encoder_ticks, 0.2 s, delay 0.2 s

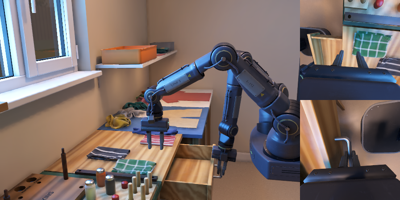R joints -56 71 -20 120 1 -1 -46, 310 6 677, 13 0 -99, -99 -1 -13, 12. L joints -14 47 -21 73 -6 61 -88, 577 216 876, 0 0 -100, 100 0 0, 40. Torso joints 466. Base. Camera 290 1355 1353, 25 -94 -23, -97 -25 -4
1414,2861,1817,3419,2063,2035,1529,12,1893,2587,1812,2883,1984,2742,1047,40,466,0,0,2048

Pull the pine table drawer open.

1430,2860,1840,3428,2063,2040,1531,0,1893,2587,1812,2883,1984,2742,1047,40,466,0,0,2048
